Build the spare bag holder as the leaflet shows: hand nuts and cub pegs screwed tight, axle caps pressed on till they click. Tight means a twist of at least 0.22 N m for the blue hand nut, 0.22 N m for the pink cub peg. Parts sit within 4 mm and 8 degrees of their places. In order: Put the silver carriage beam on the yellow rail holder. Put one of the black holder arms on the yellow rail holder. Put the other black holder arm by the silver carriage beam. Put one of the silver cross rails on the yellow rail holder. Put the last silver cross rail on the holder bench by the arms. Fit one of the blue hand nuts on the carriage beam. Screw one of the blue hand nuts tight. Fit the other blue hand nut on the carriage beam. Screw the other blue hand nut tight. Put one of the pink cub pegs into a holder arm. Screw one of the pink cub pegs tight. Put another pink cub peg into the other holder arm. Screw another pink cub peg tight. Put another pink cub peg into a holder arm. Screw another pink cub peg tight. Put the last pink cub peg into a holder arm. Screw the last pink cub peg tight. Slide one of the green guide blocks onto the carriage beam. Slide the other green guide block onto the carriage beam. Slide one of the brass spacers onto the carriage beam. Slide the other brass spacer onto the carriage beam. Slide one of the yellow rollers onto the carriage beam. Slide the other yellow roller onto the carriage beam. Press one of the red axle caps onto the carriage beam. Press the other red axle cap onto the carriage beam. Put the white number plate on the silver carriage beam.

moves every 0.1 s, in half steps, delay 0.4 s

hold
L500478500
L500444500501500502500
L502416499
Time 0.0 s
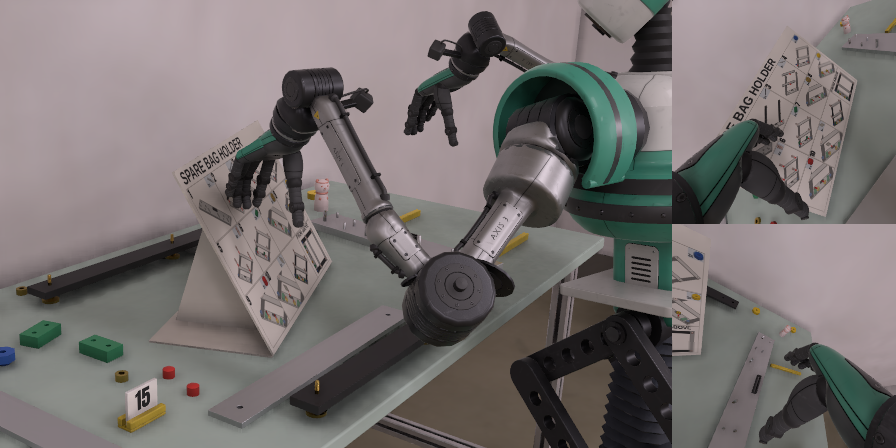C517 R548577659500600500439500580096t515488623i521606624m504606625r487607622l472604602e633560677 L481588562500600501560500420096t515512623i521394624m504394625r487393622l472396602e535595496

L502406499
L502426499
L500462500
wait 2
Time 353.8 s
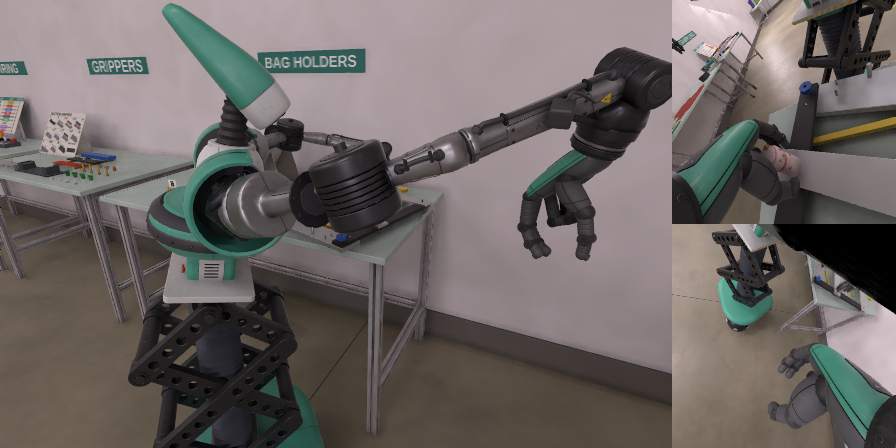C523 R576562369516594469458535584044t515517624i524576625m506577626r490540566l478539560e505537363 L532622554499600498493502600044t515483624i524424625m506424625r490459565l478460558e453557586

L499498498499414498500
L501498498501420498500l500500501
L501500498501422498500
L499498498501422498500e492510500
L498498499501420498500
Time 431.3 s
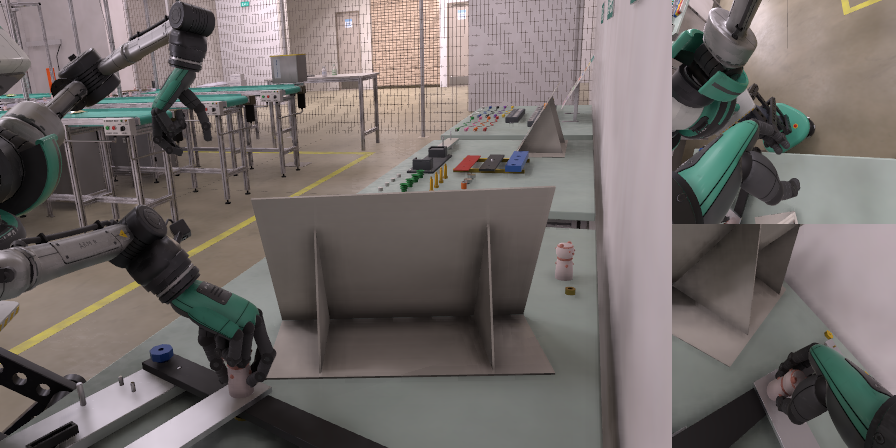C517 R459598426500600501600500490020t508530623i524563625m503566625r490543556l478541551e410536346 L425538534534594505593466514045t515484624i524423625m506424625r490460566l479460559e366507575

Rt499500500i499500500m498500500
Rt499499500i499501500m498501500
Rt500498499i499501499m499501499
Ri499501499m499501499
Rt500496500i499503500m499502500
Rt503490501i499510500m501509500r500500503l500499501
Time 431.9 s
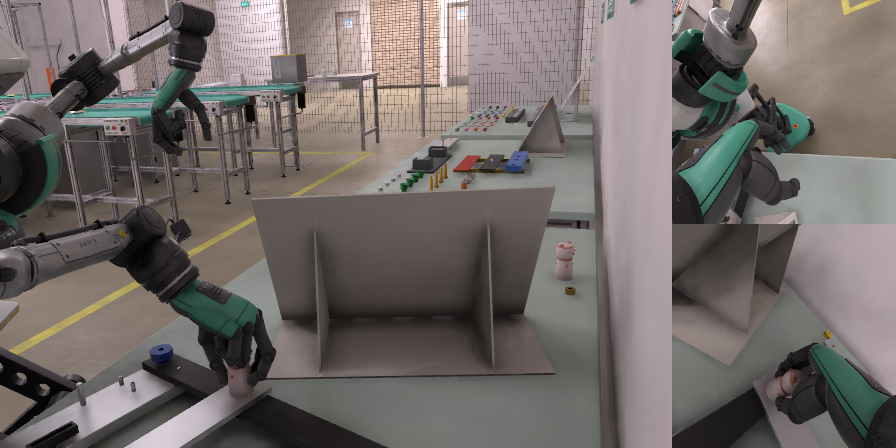C517 R458598426500600501599500489023t508528623i525565625m505568626r490543556l478541551e410536346 L424538534534594505593466514045t515484624i524423625m506424625r490460566l479460559e366507575

Rt505486502i499517500m502513500r500499504l501498505
Rt505489501i500513500m502510500r500498507l500499504
R500500500500500500500t504494501i500505500m501504500l500499503
Ri500499500m501500500r499501503l500500502
Rr500500502
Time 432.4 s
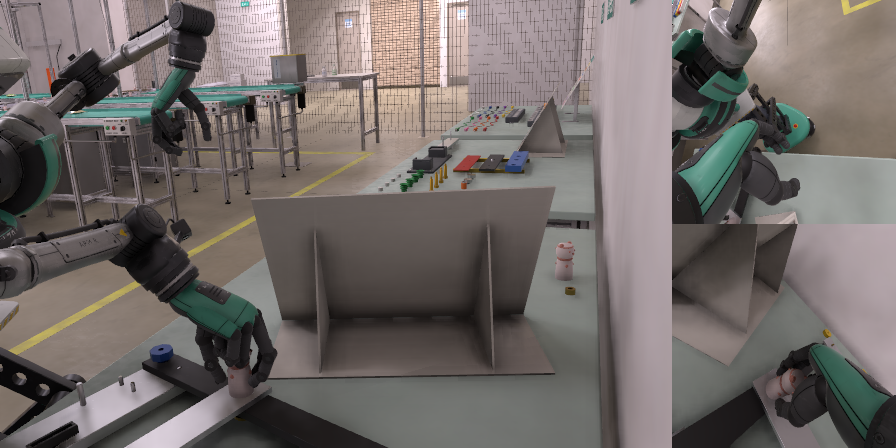C517 R458598425500600501599500489033t508523623i524571625m504572626r490543557l478541551e410536346 L424538534534594505593466514045t515484624i524423625m506424625r490460566l479460559e366507575

R500498500t501500500r500500502l501500502
hold
R500488502500498500500r500499501l500500502
R500478502
R500456502500498500500
R500434502500498500500
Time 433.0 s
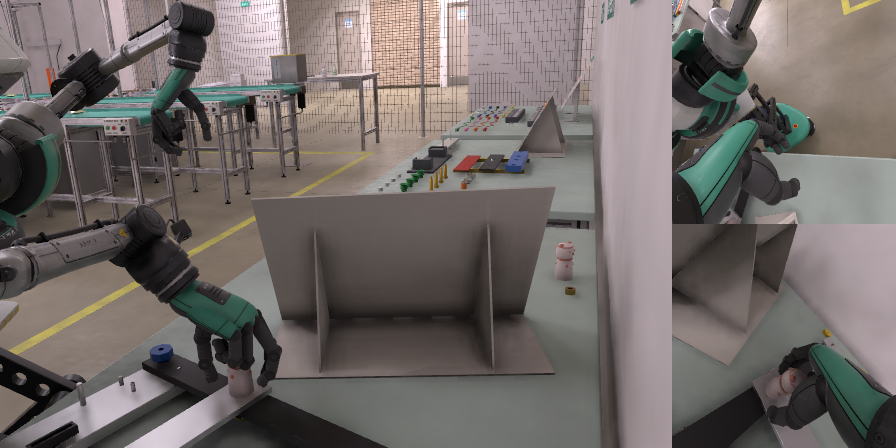C517 R458598425500600501599500489054t514512625i523582625m506582626r490541565l478540557e410536346 L424538534534594505593466514045t515484624i524423625m506424625r490460566l479460559e366507575

R506412503
R512400501
R527398507e508458513
R545404512
R561410516
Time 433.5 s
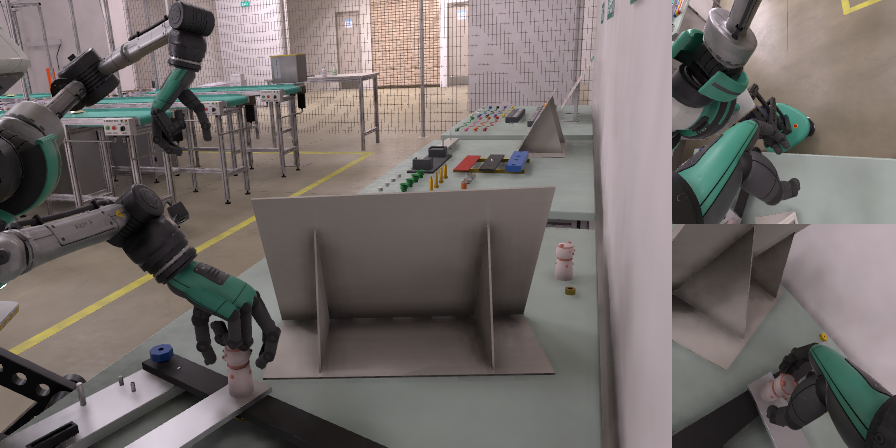C517 R458590426500600501600500490054t515512625i523582625m506581626r490540566l478540559e409533346 L424538534534594505593466514045t515484624i524423625m506424625r490460566l479460559e366507575

R567414516
R568418517
R570420517
R572420519e530464552
R572420519
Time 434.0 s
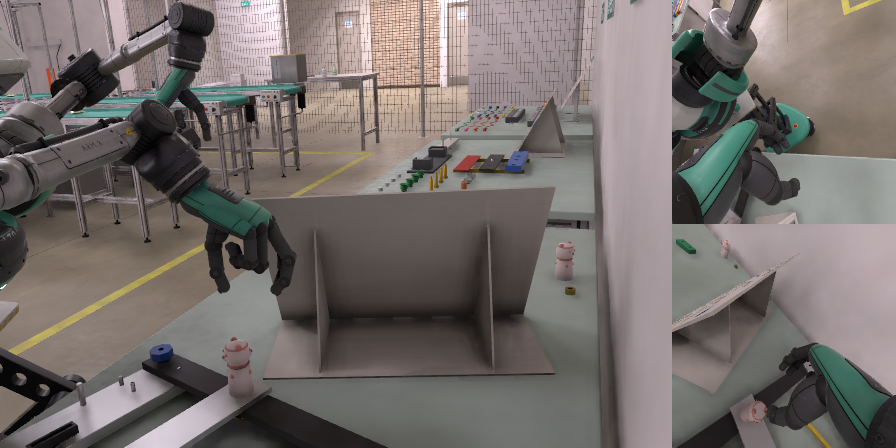C517 R467566428500600500600500490054t515512625i523582625m506581626r490540566l478540559e412525350 L424538534534594505593466514045t515484624i524423625m506424625r490460566l479460559e366507575

R572420517
R572422517
R574420517
R574420517
R561434516
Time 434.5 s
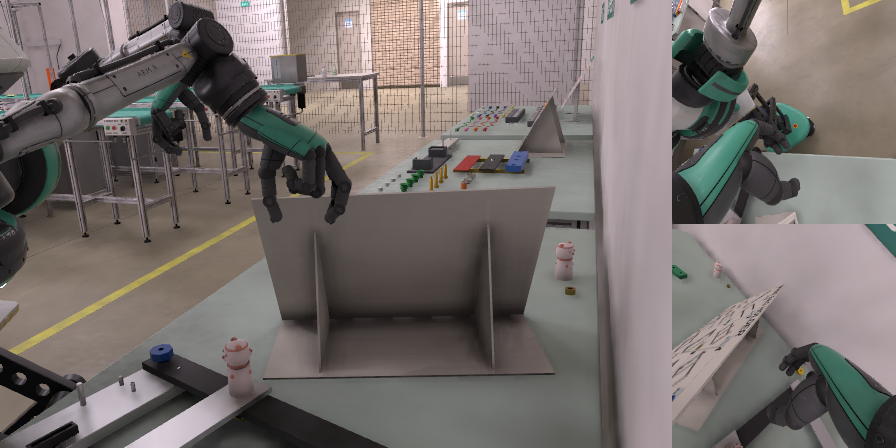C517 R485545433499600500600501491054t515512625i523582625m506581626r490540566l478540559e419516362 L424538534534594505593466514045t515484624i524423625m506424625r490460566l479460559e366506575

R543454511
R524474505
hold
R502498498500502498500
hold
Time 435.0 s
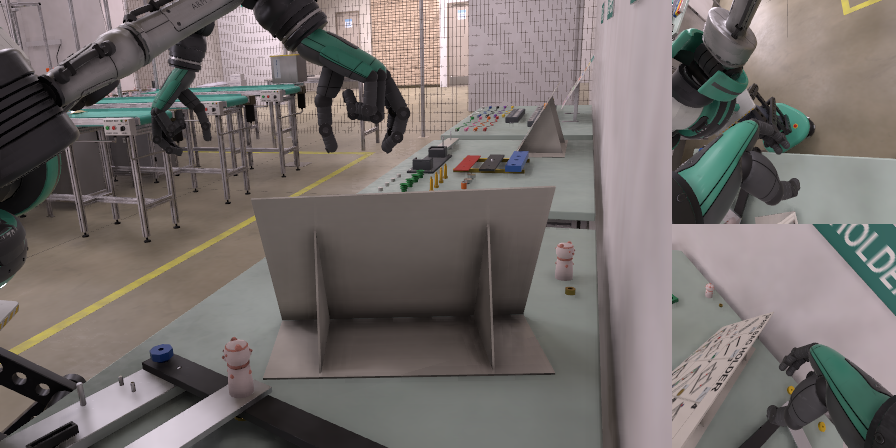C517 R504524438499600500600501491054t515512625i523582625m506581626r490540566l478540559e426508382 L424538534534594505593466514045t515484624i524423625m506424625r490460566l479460559e366506575

hold
R502510500e508520501 L500508500e506514503
R504528500e524560505 L502524500500500502500e510530503
R506550501498500502500e537598509 L504544500e510546503
R506560501e543616513 L506554501e507554505
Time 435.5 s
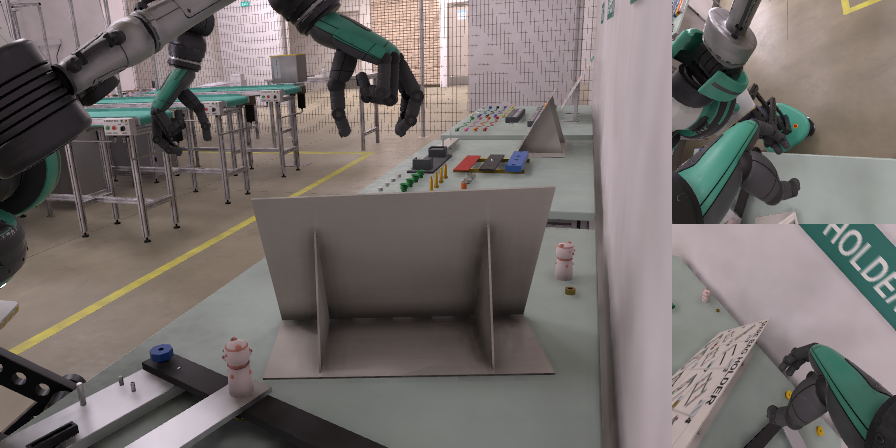C517 R506522438500600500599500490054t515512625i523582625m506581626r490540566l478540559e426508384 L424538534534594505593466514045t515484624i524423625m506424625r490460566l479460559e366506575

R504558500500500502500e538614515 L504556500e505554505
R498546500e534604516 L500548500e501548504
R492532499e532592522 L494534497e502544502
R490512499500500498500e525570527 L492516497500500498500e500532500
R492498499e515538524 L494502499e496512500
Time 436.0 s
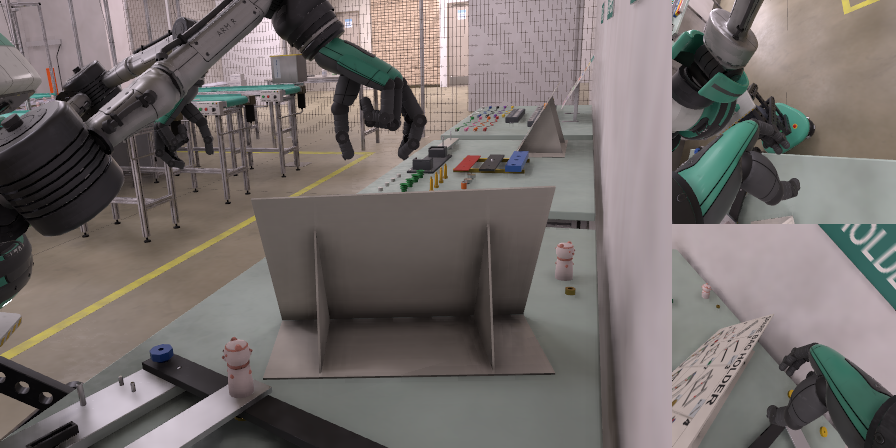C517 R507531438500600500599500490054t515512625i523582625m506581626r490540566l478540559e432524385 L425546534533594505593467514045t515484624i524423625m506424625r490460566l479460559e367515576

R496490500
hold
hold
hold
B502503500
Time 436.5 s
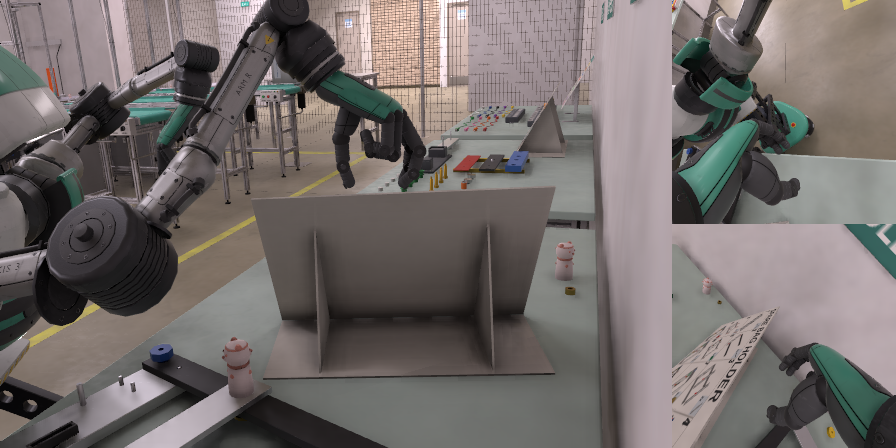C517 R507538438500600501599500490054t515512625i523582625m506581626r490540566l478540559e440545390 L425554534534594505593466514045t515484624i524423625m506424625r490460566l479460559e367524577

B509514500
L500500502 B518527500
B525538500
B527543501
L503502504 B526542500
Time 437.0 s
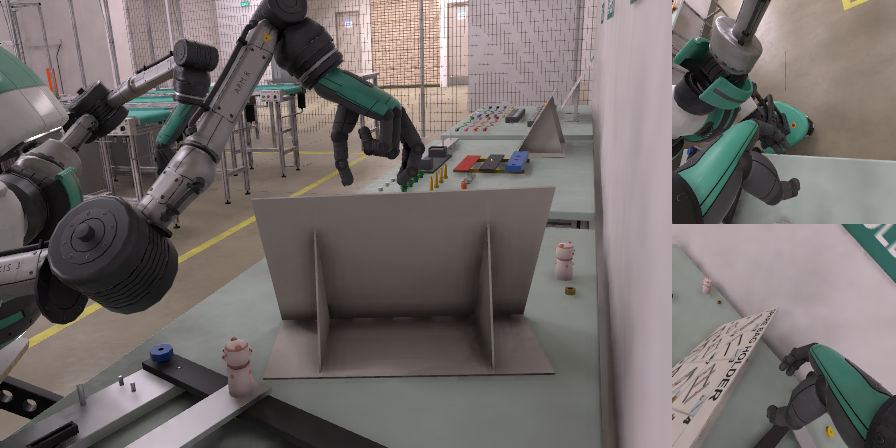C517 R506538438500600501599500490054t515512625i523582625m506581626r490540566l478540559e440545391 L424554534534594505593466514045t515484624i524423625m506424625r490460566l479460559e367523577

B521533500
B513520500
hold
B501502500
B501501500
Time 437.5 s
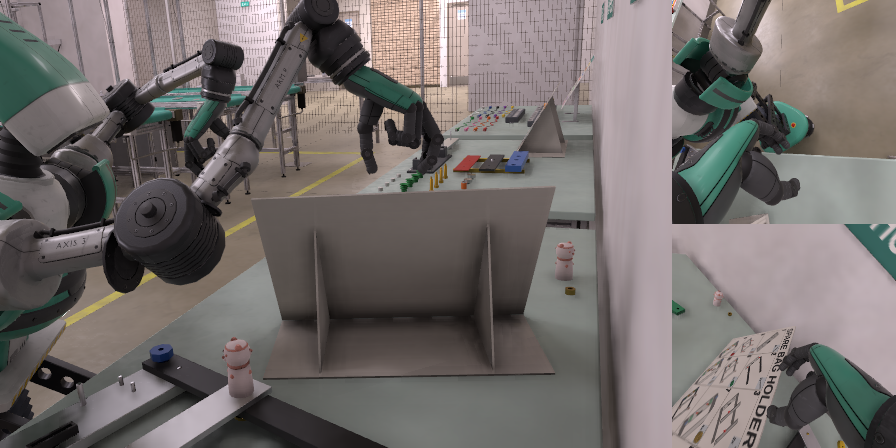C517 R516538459500600500600500490054t515512625i523582625m506581626r490540566l478540559e449545411 L434554555533594505593466515045t515484624i524423625m506424625r490460566l479460559e376523596

B502503500
B503504500
B503505500
B503505500
B503505500
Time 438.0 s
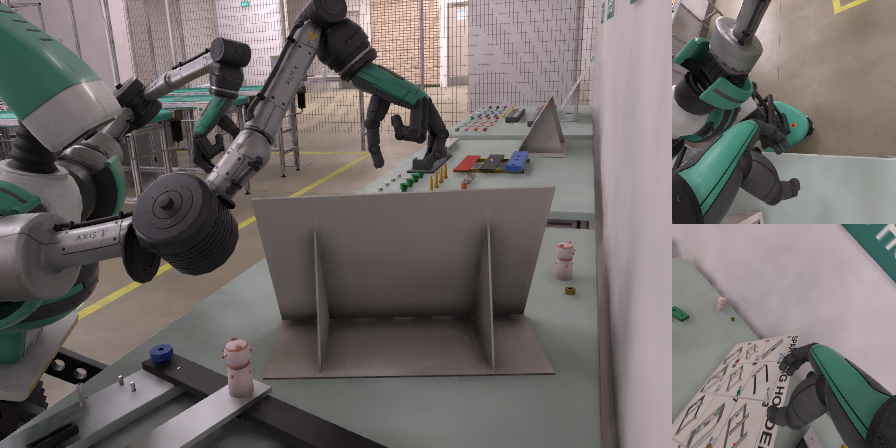C517 R518537463501600501599500490054t515512625i523582625m506581626r490540566l478540559e452545416 L436553559534594505593466514045t515484624i524423625m506424625r490460566l479460559e379523602

B504506500
B505507500
B505508500
B505509500
B506509500
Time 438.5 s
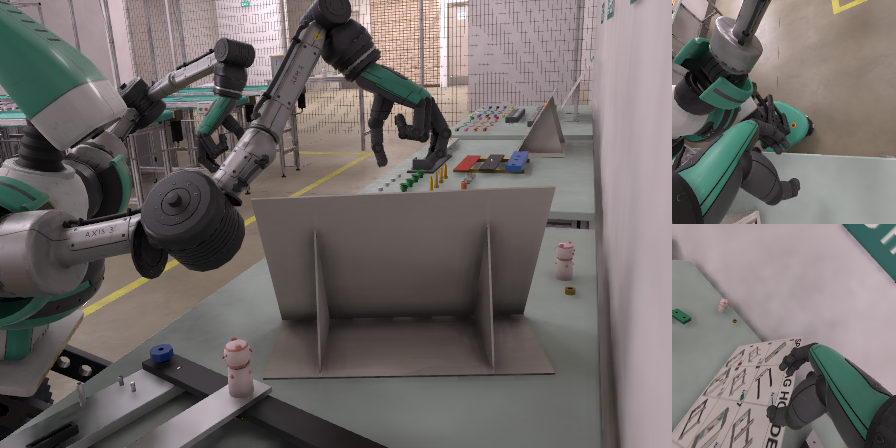C517 R519537466500600500599500490054t515512625i523582625m506581626r490540566l478540559e453545419 L437554562534594505593466514045t515484624i524423625m506424625r490460566l479460559e380523604

B506509500
B506509500
B506510500
B506510500
B506510500
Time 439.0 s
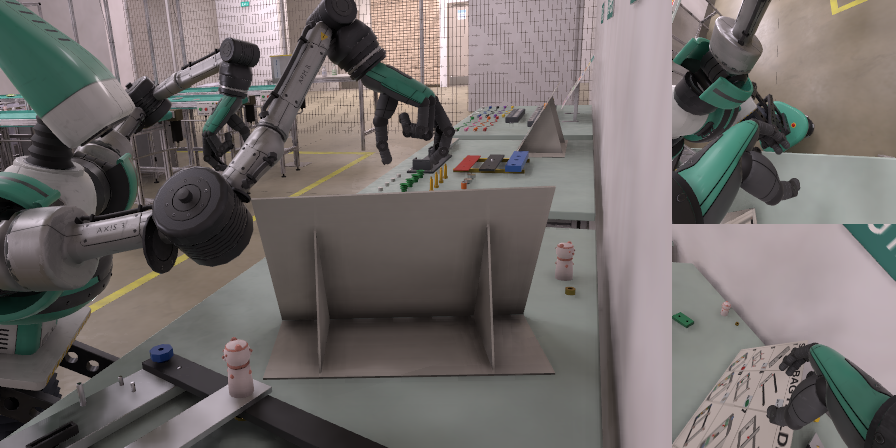C517 R521537470500600500599500490054t515512625i523582625m506581626r490540566l478540559e455545423 L439554566534594505593466514045t515484624i524423625m506424625r490460566l479460559e382523609

B506509500
B506509500
B506509500
B506509500
B505508501
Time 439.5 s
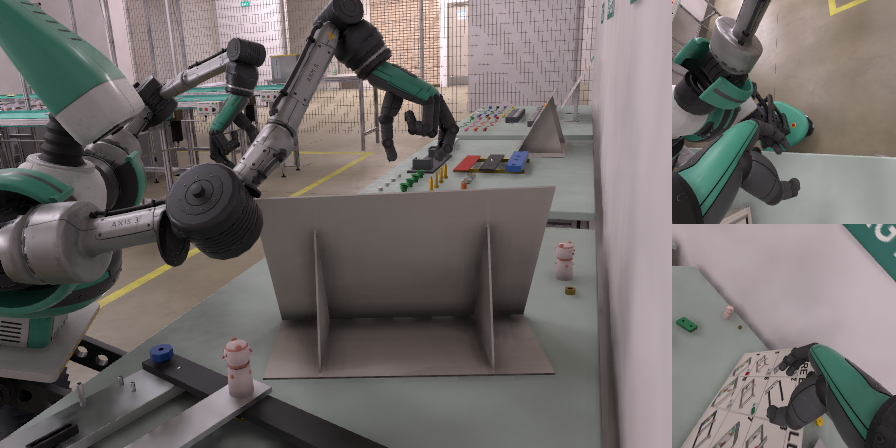C517 R524538476500600500600500490054t515512625i523582625m506581626r490540566l478540559e457545428 L442554572534594505593466514045t515484624i524423625m506424625r490460566l479460559e385523614

B505507501
B504507500
B504506500
B503505500
B503504500
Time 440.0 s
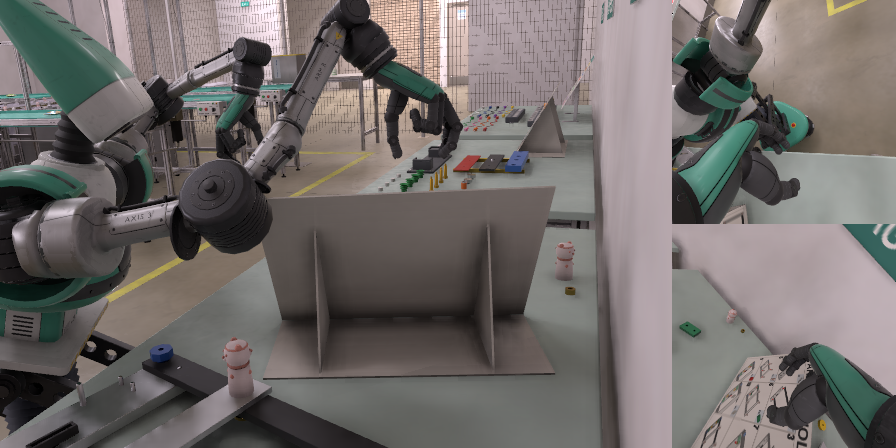C517 R527538481500600500600500490054t515512625i523582625m506581626r490540566l478540559e460545433 L444554577534594505593466515045t515484624i524423625m506424625r490460566l479460559e387523619

B502504500
B502503500
B501502500
hold
hold
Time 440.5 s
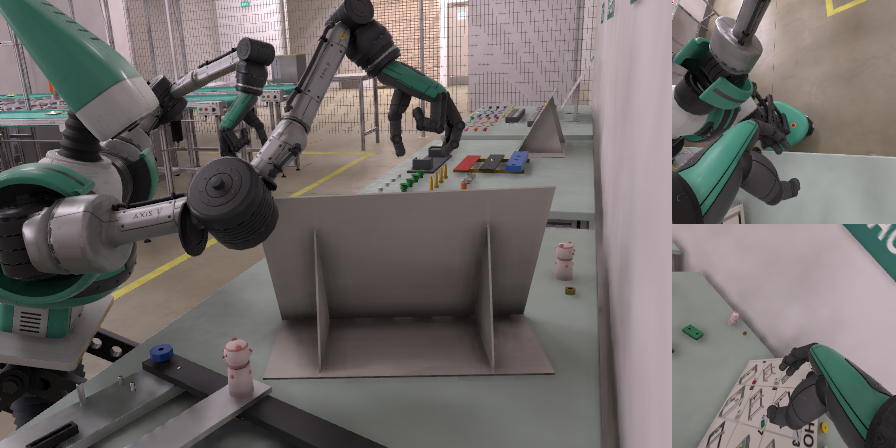C517 R528538484500600500600500490054t515512625i523582625m506581626r490540566l478540559e461545437 L446554580534594505593466515045t515484624i524423625m506424625r490460566l479460559e389523622

B501501500
hold
hold
B501501500
hold
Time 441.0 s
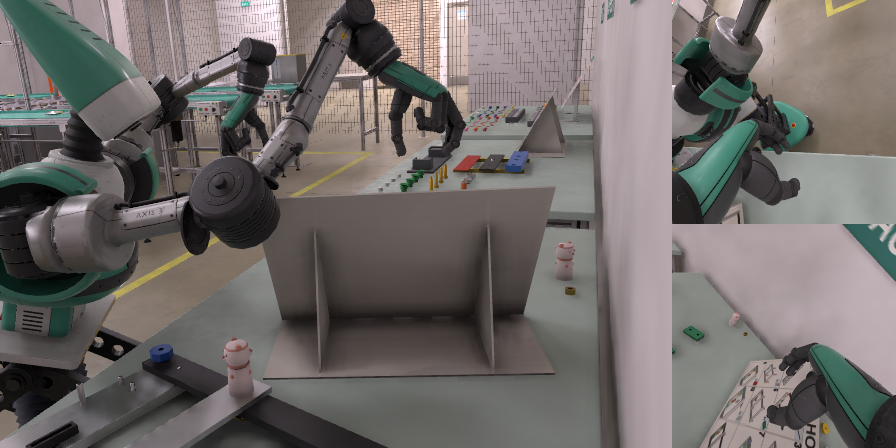C517 R528538485500600500600500490054t515512625i523582625m506581626r490540566l478540559e462545437 L446554581534594505593466515045t515484624i524423625m506424625r490460566l479460559e389523623

B501502500
B501502500
B502503500
B502503500
B502503500
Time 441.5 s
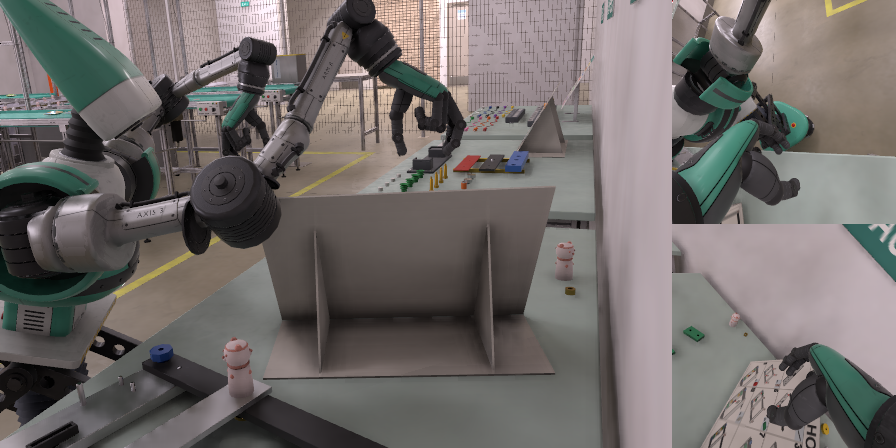C517 R529537485500600500600500490054t515512625i523582625m506581626r490540566l478540559e462545438 L447554581534594505593466515045t515484624i524423625m506424625r490460566l479460559e389523623

B502503500
B502504500
B503504500
B503504500
B503504500
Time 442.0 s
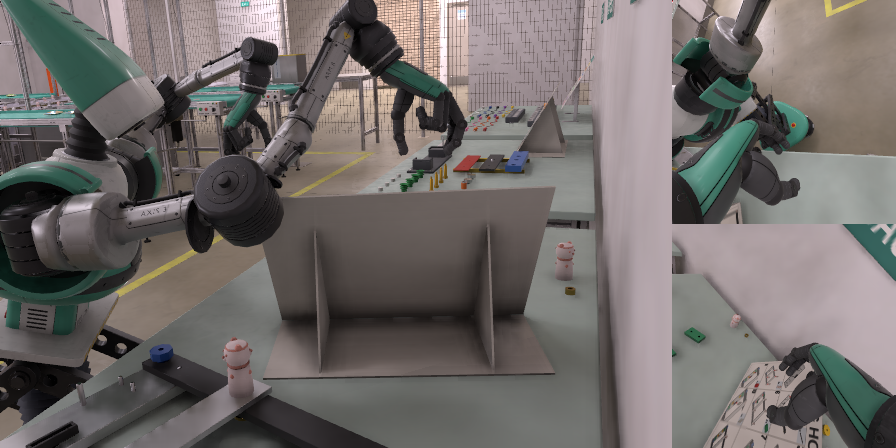C517 R529538487500600500600500490054t515512625i523582625m506581626r490540566l478540559e463545440 L447554583534594505593466515045t515484624i524423625m506424625r490460566l479460559e390523625

B502505500
B503505500
B503505500
B503504500
B503504500
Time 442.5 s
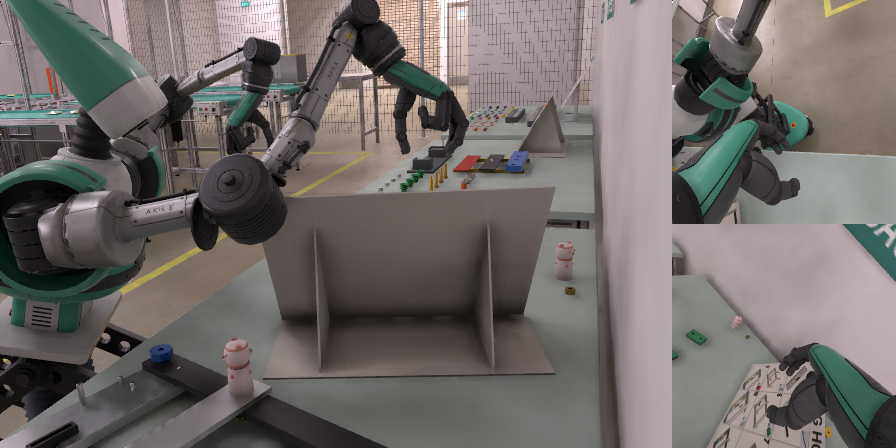C517 R531538489500600500600500490054t515512625i523582625m506581626r490540566l478540559e464545442 L448554585534594505593466515045t515484624i524423625m506424625r490460566l479460559e391523627

B503505500
B503505500
B503505500
B503505500
B503505500
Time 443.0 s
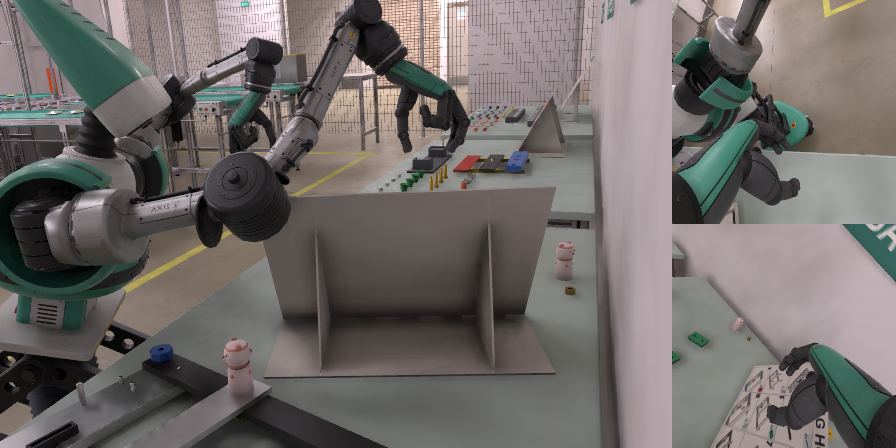C517 R532537491500600500600500490054t515512625i523582625m506581626r490540566l478540559e465545445 L449554587534594505593466515045t515484624i524423625m506424625r490460566l479460559e392523630

B503505500
B503505500
B503505500
B503504500
B503504500
